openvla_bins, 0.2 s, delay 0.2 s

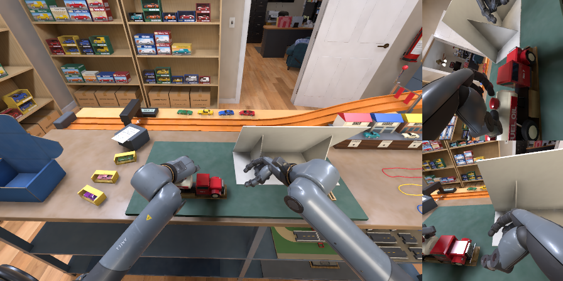R 128 123 589, -67 53 52, 21 -54 82, 25, tips 17 18 124, 26 75 125, 6 44 75, -13 40 66. L -101 127 637, -22 37 90, -75 53 -40, 17, tips 17 -23 108, 26 -68 109, 6 -44 70, -13 -41 61. Base. Camera 618, 0 -76 -65

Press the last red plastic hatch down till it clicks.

128 128 128 128 128 128 65 128 128 128 128 128 128 128 128 128 128 128 128 128 126 126 127 127 126 49 128 128 128 128 128 128 128 128 129 128 128 129 128 128 128
